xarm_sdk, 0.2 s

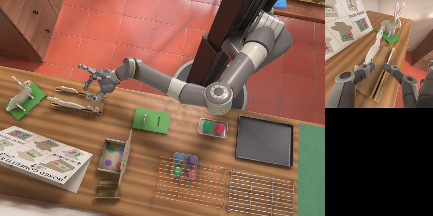R -225 -756 114, -29 -76 -58, -94 35 0, 19, tips 0 -22 175, 30 124 157, 0 20 178, -30 124 157. Base. Camera 303 -770 1315, -21 21 -96, 57 82 6
arm.set_servo_cartesian([-224.7, -756.3, 113.9, 179.5, -54.7, -110.3])
arm.set_gripper_position(108)
arm.move_thumb(0.0, -22.4, 175.4)
arm.move_index(30.3, 124.3, 156.9)
arm.move_middle(0.0, 20.1, 177.7)
arm.move_ring(-30.3, 124.3, 157.0)
base.move(0.0, 0.0, 0.0)

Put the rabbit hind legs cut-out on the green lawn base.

arm.set_servo_cartesian([-256.8, -779.9, 110.6, 178.8, -54.5, -119.2])
arm.set_gripper_position(109)
arm.move_middle(0.0, 19.8, 177.1)
arm.move_ring(-30.3, 124.3, 156.9)
base.move(-0.1, 0.0, 0.0)
